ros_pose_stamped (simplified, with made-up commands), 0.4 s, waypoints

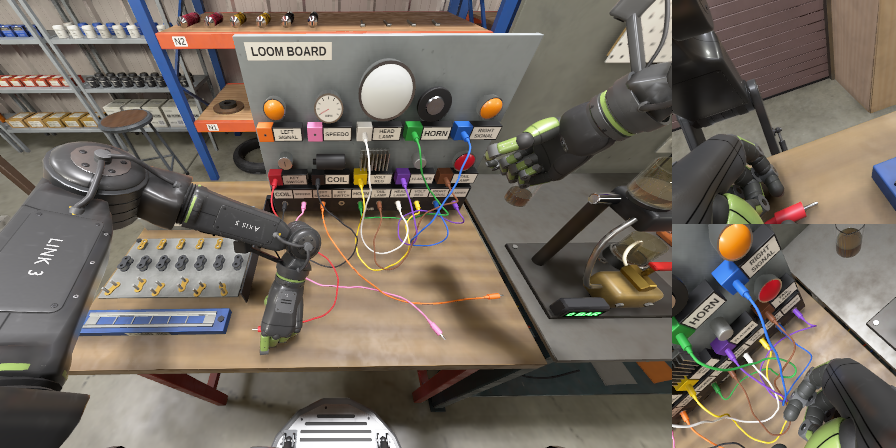R 448 -243 318, 17 81 -57, 49 -57 -66, 11, tips 18 29 107, 18 66 108, 6 43 75, -10 40 66, -22 40 60. L 292 150 3, -2 38 -92, 100 5 0, 11, tips 18 -29 107, 18 -66 108, 7 -44 74, -10 -40 66, -22 -39 59. Base. Head 0 47. Camera 103 -2 546, 68 0 -73, 0 -100 0
right_pose: {position: {x: 0.4476, y: -0.2430, z: 0.3183}, orientation: {x: -0.865, y: -0.189, z: -0.191, w: 0.424}}
right_gripper: {position: 0.0105}
right_thumb: {thumb_x: 0.0178, thumb_y: 0.0288, thumb_z: 0.1068}
right_index: {index_x: 0.0177, index_y: 0.0657, index_z: 0.1081}
right_middle: {middle_x: 0.0062, middle_y: 0.0430, middle_z: 0.0745}
right_ring: {ring_x: -0.0099, ring_y: 0.0402, ring_z: 0.0665}
right_little: {little_x: -0.0218, little_y: 0.0395, little_z: 0.0595}
left_pose: {position: {x: 0.2921, y: 0.1497, z: 0.0035}, orientation: {x: -0.675, y: -0.711, z: -0.134, w: 0.144}}
left_gripper: {position: 0.0111}
left_thumb: {thumb_x: 0.0176, thumb_y: -0.0287, thumb_z: 0.1067}
left_index: {index_x: 0.0177, index_y: -0.0657, index_z: 0.1077}
left_middle: {middle_x: 0.0067, middle_y: -0.0438, middle_z: 0.0744}
left_ring: {ring_x: -0.0095, ring_y: -0.0403, ring_z: 0.0657}
left_little: {little_x: -0.0216, little_y: -0.0389, little_z: 0.0595}
base: {forward: 0.0000, left: 0.0000, turn_left: 0.000}
head: {pan: 0.000, tilt: 0.821}

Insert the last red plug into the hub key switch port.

right_pose: {position: {x: 0.4475, y: -0.2428, z: 0.3186}, orientation: {x: -0.865, y: -0.189, z: -0.191, w: 0.424}}
right_gripper: {position: 0.0104}
right_thumb: {thumb_x: 0.0175, thumb_y: 0.0281, thumb_z: 0.1064}
right_index: {index_x: 0.0177, index_y: 0.0655, index_z: 0.1081}
right_middle: {middle_x: 0.0062, middle_y: 0.0431, middle_z: 0.0747}
right_ring: {ring_x: -0.0099, ring_y: 0.0403, ring_z: 0.0663}
right_little: {little_x: -0.0215, little_y: 0.0397, little_z: 0.0591}
left_pose: {position: {x: 0.2920, y: 0.1500, z: -0.0070}, orientation: {x: -0.675, y: -0.711, z: -0.134, w: 0.143}}
left_gripper: {position: 0.0110}
left_thumb: {thumb_x: 0.0182, thumb_y: -0.0280, thumb_z: 0.1064}
left_index: {index_x: 0.0178, index_y: -0.0651, index_z: 0.1080}
left_middle: {middle_x: 0.0066, middle_y: -0.0438, middle_z: 0.0738}
left_ring: {ring_x: -0.0096, ring_y: -0.0398, ring_z: 0.0653}
left_little: {little_x: -0.0215, little_y: -0.0388, little_z: 0.0595}
base: {forward: 0.0001, left: 0.0000, turn_left: 0.000}
head: {pan: 0.002, tilt: 0.821}
